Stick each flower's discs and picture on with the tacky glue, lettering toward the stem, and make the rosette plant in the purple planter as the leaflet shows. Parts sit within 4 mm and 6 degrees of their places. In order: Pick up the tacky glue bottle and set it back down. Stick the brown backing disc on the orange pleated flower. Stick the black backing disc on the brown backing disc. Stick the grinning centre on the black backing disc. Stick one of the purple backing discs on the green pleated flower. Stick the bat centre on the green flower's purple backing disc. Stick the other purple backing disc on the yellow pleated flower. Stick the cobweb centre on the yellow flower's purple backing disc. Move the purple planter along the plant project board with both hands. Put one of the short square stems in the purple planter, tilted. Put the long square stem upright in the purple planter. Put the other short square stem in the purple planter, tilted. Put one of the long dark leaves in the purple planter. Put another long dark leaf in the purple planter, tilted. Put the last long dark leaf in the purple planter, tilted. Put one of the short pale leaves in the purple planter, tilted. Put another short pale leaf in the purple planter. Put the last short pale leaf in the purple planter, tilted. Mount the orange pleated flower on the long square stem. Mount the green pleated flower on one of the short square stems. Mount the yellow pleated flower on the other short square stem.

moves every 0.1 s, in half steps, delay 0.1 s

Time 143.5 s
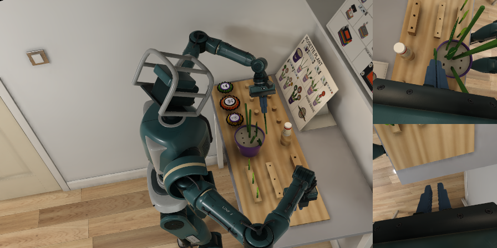C550 R570851430500600500599500515013e525786371 L553850555507583444401501488000e481792616

L457522565482500500500
L474520541487500500500
L490512519
hold
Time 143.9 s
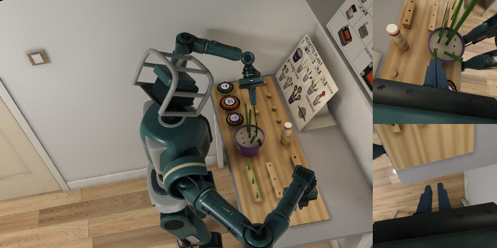C550 R570850430500600500599499515013e525786371 L543853568508574433401500489000e468795619

hold
hold
L501502497
L498506496500502500500
L496508493
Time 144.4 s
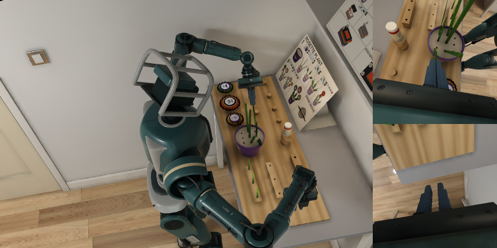C550 R570850430500600500599500515013e525786371 L543854569508574433401500489000e467795619

L496508493
L496508493501500502500
L495508494
L496508493
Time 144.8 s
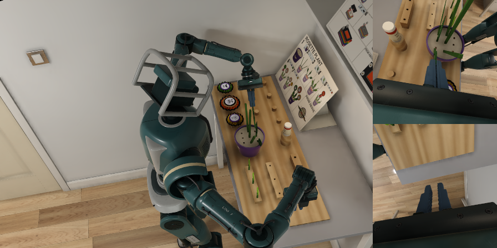C550 R570850430500600500599500515013e525786371 L542856568507574433401500490000e468796619

L498508492
L498510492
L498510492
L501508493
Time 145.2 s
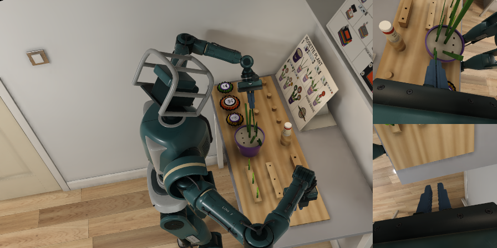C550 R570850430500600500599500515013e525786371 L542857566506574433401499490000e468796619

L501508493
L503510492
L501510493
L501510493
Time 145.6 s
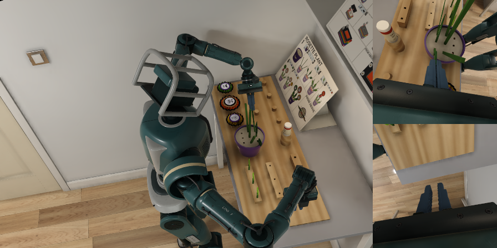C550 R570850430500600500599500515013e525786371 L542859565506574433401499490000e469797619

L501510493
L501508493
L501508493
L501508493
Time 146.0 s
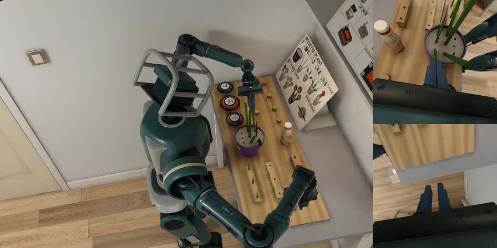C550 R570850430500600500599500515013e525786371 L542861563506574433401499490000e470797619

L501508493
L501508493
L501510493
L502508495
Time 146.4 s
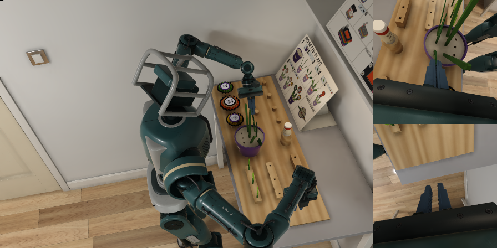C550 R570850430500600500599500515013e525786371 L542862562506574433401499490000e471798618

hold
hold
L500500500
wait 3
L500500500500500500513
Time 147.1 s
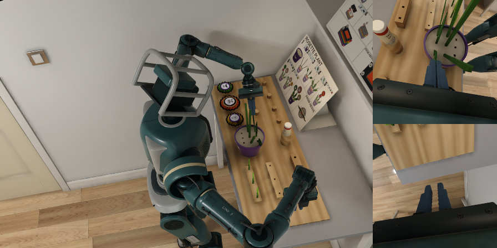C550 R570850430500600500599500515013e525786371 L542863561506574433401499490000e471798618

hold
hold
hold
L500494504
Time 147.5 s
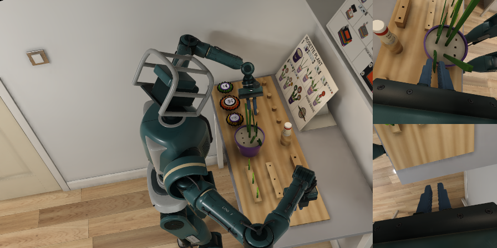C550 R570850430500600500599500515013e525786371 L542863561506574433401499490013e471798618

L498480519
L499468528
L501464524505502502500
L506464503511502503500
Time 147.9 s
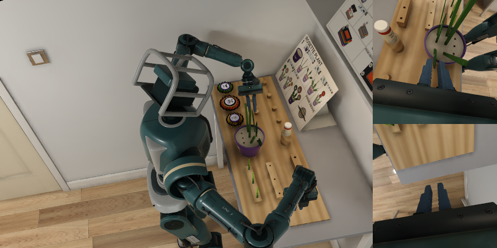C550 R570850430500600500599500515013e525786371 L542859564506574433401499490013e469797619

L516462469519502506500
L524460438526502507504
L528462420531502507500
L528468411531500507500e587468473
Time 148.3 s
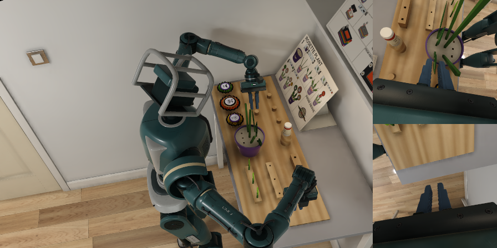C550 R570850430500600500599500515013e525786371 L545851560503582443400497491017e475794618

L524476407530500505500e593462463
L519480402529498503500e597460452
L515490402529498503500e598462440
L508496399526498502500e596464430
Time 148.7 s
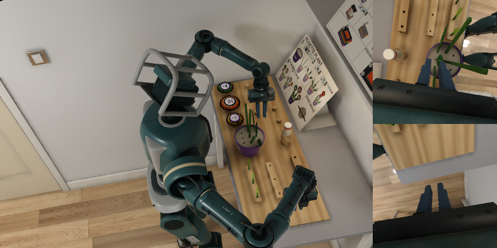C550 R570851430500600500599500515013e525786371 L550846541500593462401496490017e494787610

L498510400525496501500e587468425
L487520401521496498500
L478530405517496498500
L469540410514498497500
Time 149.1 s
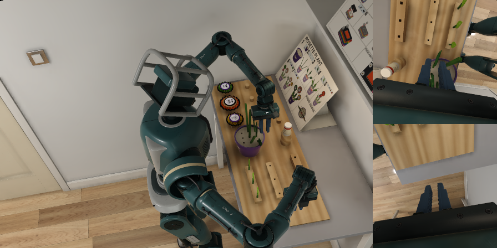C550 R570850430500600500599500515013e525786371 L550847520500598480401498487017e512781594

L462550414511498499500
L458556418508498498500
L457558425e541516427
L459556434502500499500
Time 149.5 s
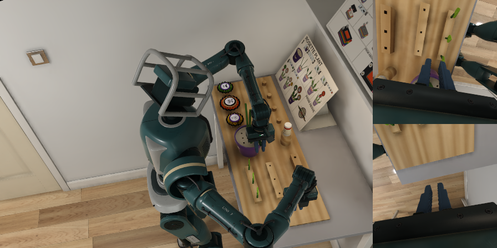C550 R570850430500600500599500515013e525786371 L543857502502599488401500485017e524782578

L465550450
L477538469
L491518487
hold
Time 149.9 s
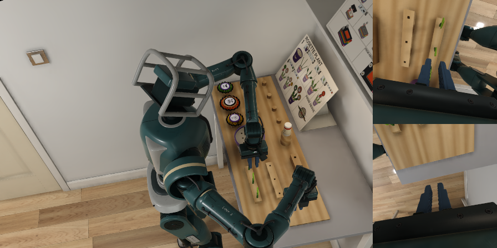C550 R570850430500600500599500515013e525786371 L536867491502599490401501485017e530786567

hold
hold
L503526496
L504552491497500499500
L503564489
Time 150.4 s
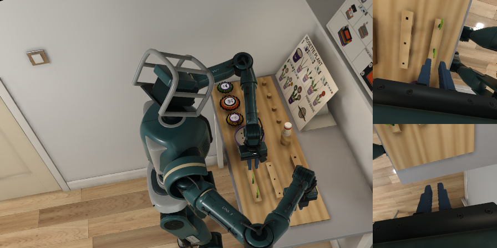C550 R570850430500600500599499515013e525786371 L536869490503599489401501485017e530788566

L503554494
L501532497
hold
hold
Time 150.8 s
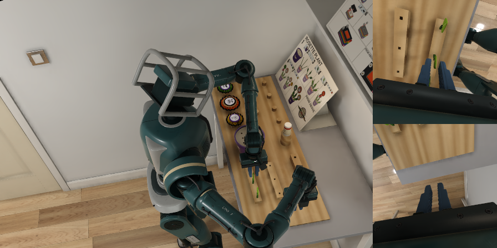C550 R570850430500600500599500515013e525786371 L537880489503599488401501485017e531795563

L500500500500500500483
hold
hold
hold
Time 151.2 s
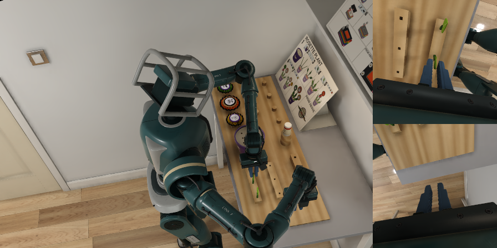C550 R570850430500600500599500515013e525786371 L537880489503599488401501485007e531795563

L500496500
L500478500
L500456504e497468511
L498442522496500502500e488458533
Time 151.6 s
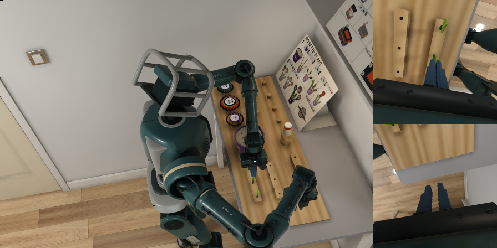C550 R570850430500600500599500515013e525786371 L537879489503599488401501485000e531794564

L494436541492502502500
L488430560488502504500
L483422572488504504500
L478422575487504505500
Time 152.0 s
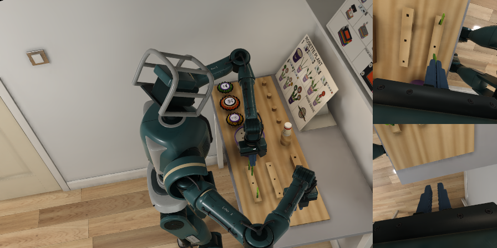C550 R570850430500600500599500515013e525786371 L536866496501599483401499486000e526786575

L472424576486504503500
L469430579485506501500e405482603
L467436585482506500500e388492601
L468454591477506499500e365512601
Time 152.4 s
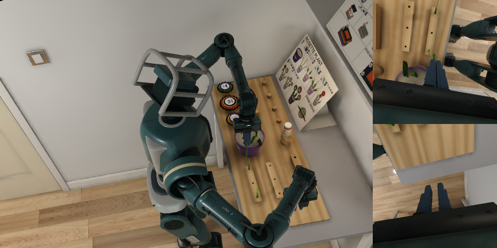C550 R570851430500600500599500515013e525786371 L530850512499596473401496490000e510781597

L472472598474504498500
L481496602473502496500
L491514604473500496500
L499530602472498494500
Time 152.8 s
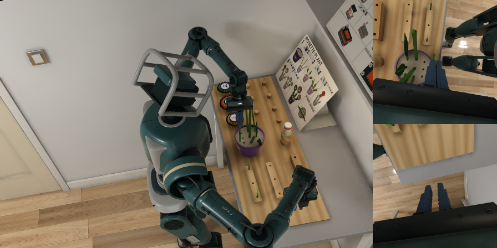C550 R570850430500600500599500515013e525786371 L524843531500590456400496493000e481787616

L506538598474498493500
L511546596475496495500
L514548587475496495500
L513542565478496496500
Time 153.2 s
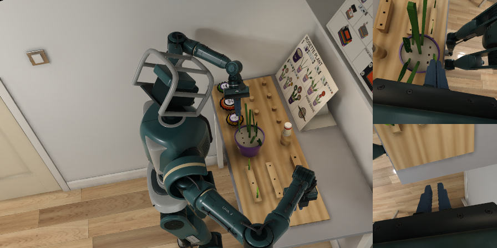C550 R570850430500600500599499515013e525786371 L525850552504579439400499492000e457794620

L512532541485496497500
L507520519492498497500
hold
hold
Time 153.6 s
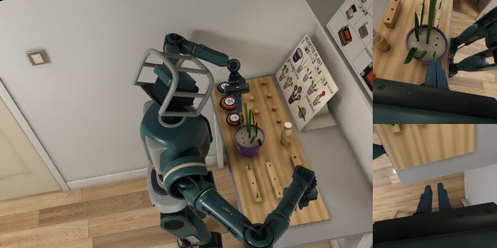C550 R570850430500600500599500515013e525786371 L527858562507571430401500489000e454795620

hold
hold
hold
L499498498
hold
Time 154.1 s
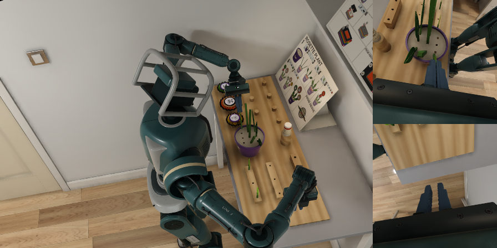C550 R570850430500600500599500515013e525786371 L527858562507571430401500489000e454795620

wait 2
L499502498
L500506496498500501500
L498508492
L498508492
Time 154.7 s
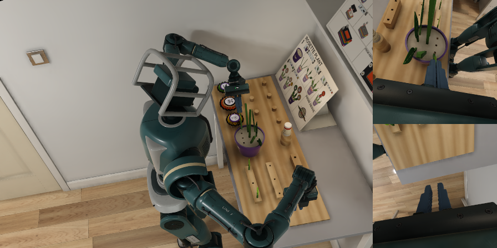C550 R570850430500600500599500515013e525786371 L527858561507571430401500490000e454795620

L496508493
L498510492
L499510494498498501500
L501510493
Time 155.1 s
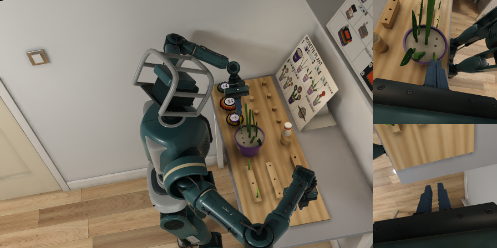C550 R570850430500600500599500515013e525786371 L526860560507571430401500490000e455796620

L501510493
L501508493
L501508493
L501510493
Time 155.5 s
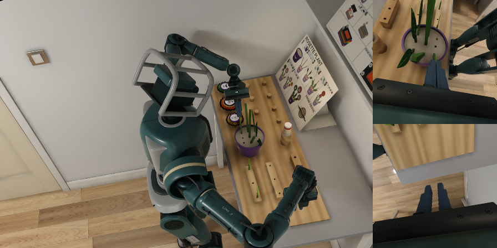C550 R570850430500600500599500515013e525786371 L526862558507570429401499489000e456796620

L501510493
L501510493
L501508493
L501510493
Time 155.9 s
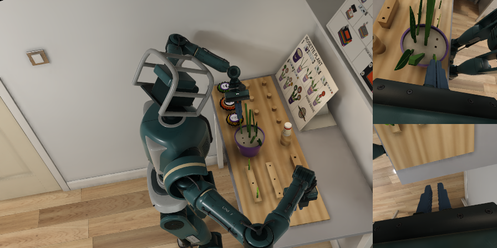C550 R570850430500600500599500515013e525786371 L527864557507570429401499489000e458796620

L501510493
L501510493
L501508493
L501508493
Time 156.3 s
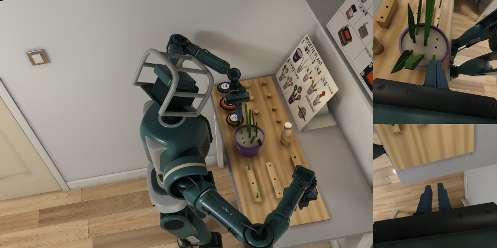C550 R570850430500600500599500515013e525786371 L527866555507570429401499489000e459797620

L501508493
hold
hold
L500500500
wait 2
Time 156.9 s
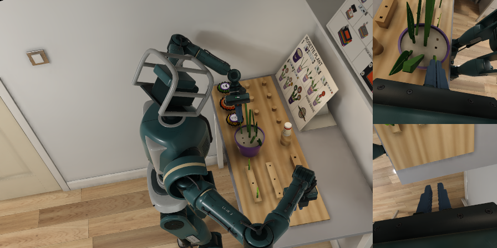C550 R570851430500600500599500515013e525786371 L527866555507570429401499489000e460797620

hold
L502500499500500500513
hold
hold
hold
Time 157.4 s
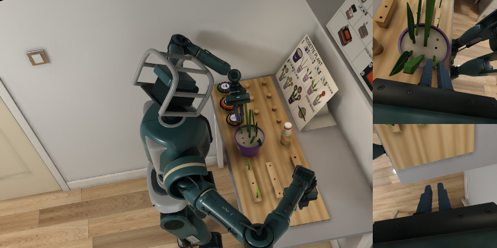C550 R570850430500600500599500515013e525786371 L527866555507570429401499489013e460797620

R499500503
R491504518503500501500 L498488514
R479510538507500501504 L496472531
R465514563512500501500 L497466547505492504500
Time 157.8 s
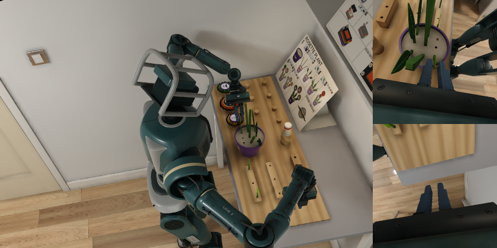C550 R568851433500600502599500515013e525786371 L527865556507570429401499489013e459797620

R456518581516500501500 L498470553509484509500
R451522593522500502500 L502482555513478511500
R449524596527500504500e520510521 L503492555516472514500
R450524598530500505500 L504498552519470515500e478496498
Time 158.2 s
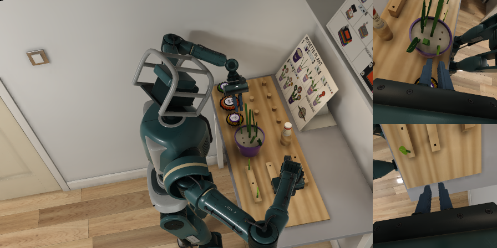C550 R559855449499599514599499515017e529788374 L527860567511575435403494476013e452795620

R450522596530500505500 L502500548519470515500
R450520596530500505500 L502500548517472516500
R448522595530500505500 L502502548517472516500
R449520594527500504500 L502498546517470516500
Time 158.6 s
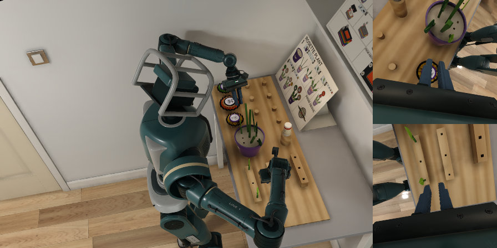C550 R549860469496594534599499514017e534791379 L527859578515584448411488455013e448795619

R448520595525500505500 L499498546519470515500
R449520594522500504500 L499498546519470515500
R452522590520500503500 L498498544518472513500
R460524575517500502500 L495496543518470513500
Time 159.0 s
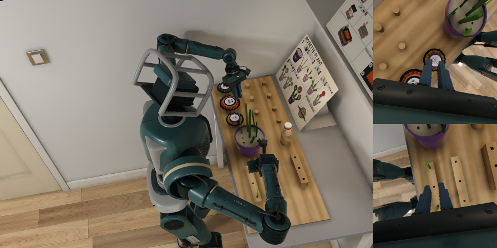C550 R539864489493587549599500514017e539798388 L527859587515592463425486436013e446794619

R470522556514500502500 L493496544519470515500
R486514530 L493494542517470516500
R497506511 L494494541516470514500
R501502502 L493494542518470513500
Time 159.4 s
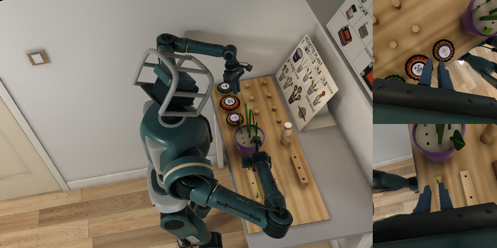C550 R533868499492583555599500514017e543805395 L526858596511597478442489419013e446794619

L490494541519472515500
L489494540519472515500
L489496540518472513500
L491498534514474511500
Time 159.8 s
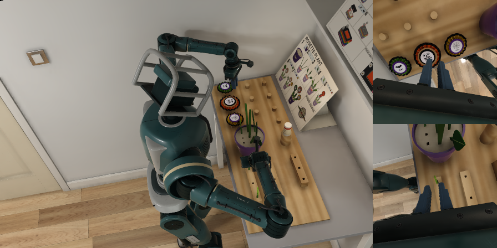C550 R533868499492583555599500514017e543806396 L524857605505600493461496408013e447794619

L493498526511480508500
L496498513507490505500
hold
hold
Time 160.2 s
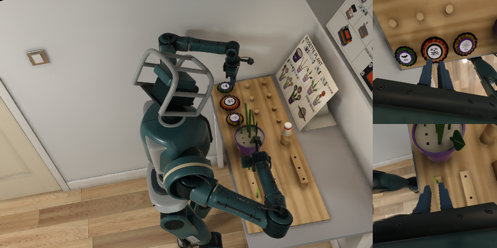C550 R533868499492583555599500514017e543806396 L522856609500600501472501404013e449794619

L500500500
hold
hold
L501502502
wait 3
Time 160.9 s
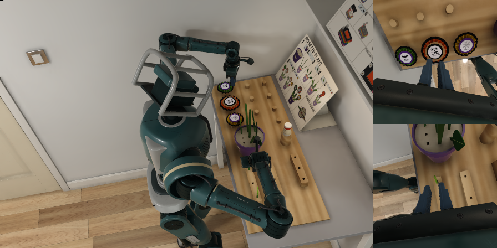C550 R533868499492583555599500514017e543806396 L522856610500600501472501404013e449794619

R499522516
R498546530500498500500e511526535
R493554535e511530544
R495546530
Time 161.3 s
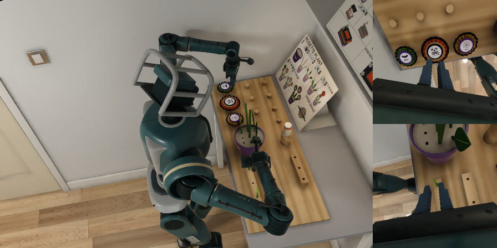C550 R533874503491583555599500515017e544808399 L522856610500600501472501404013e449794619

R496526518
R498510505
hold
R500500500500500500483
hold
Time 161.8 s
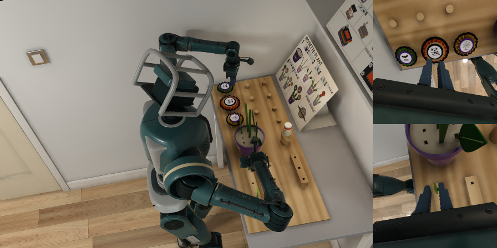C550 R533879506492583555599500515017e545812404 L522856610500600501472501404013e449794619

hold
hold
R500496500
R500478500
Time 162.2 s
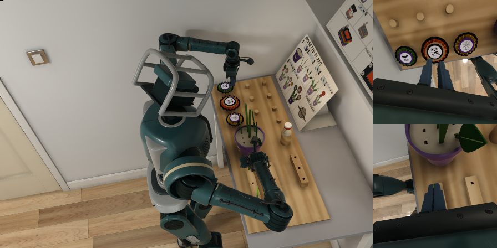C550 R533879506492583555599500515000e545812404 L522856610500600501472501404013e449794619

R501456502
R496440513
R490430528500502500500
R481422541
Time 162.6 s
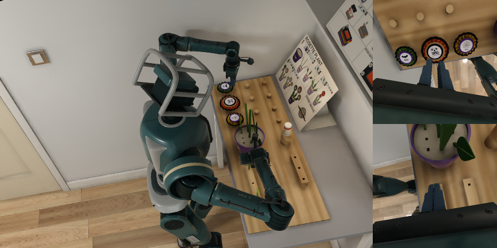C550 R533871507492583555599500515000e546808404 L522856610500600501472501404013e449794619

R476416549499502503500e520456551 L498500501
R476420562499502503500e520456569
R481434573499502503500e516462579
R491460586500504500500
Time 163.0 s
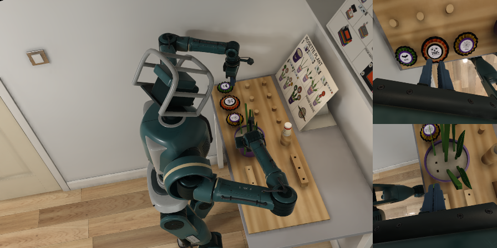C550 R528854517492583555599501514000e550800414 L522856610500600501472501404013e448794619

R500482592502504499500
R506502576502504499500
R508510554504502498500
R505510527
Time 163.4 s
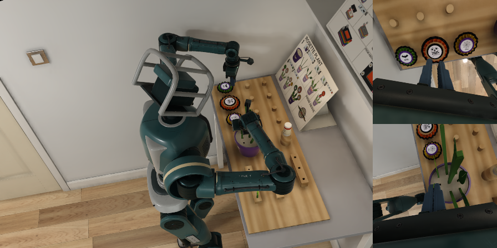C550 R527849534493583555599501511000e551798432 L522856610500600501472501404013e448794619

hold
hold
hold
R500504500
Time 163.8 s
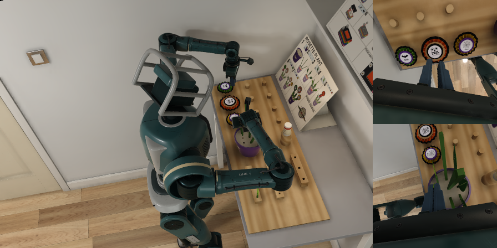C550 R528851538494583556599500511000e551799435 L522856610500600501472501404013e448794619

R502508499
R502510499497502499500
R503510501
R503512501
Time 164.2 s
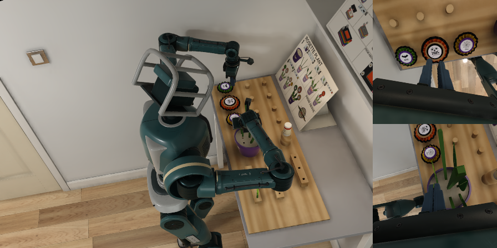C550 R528852537494583555599500510000e551800435 L522856610500600501472501404013e448794619

R502512499
R500512500
R500510500
R500512500
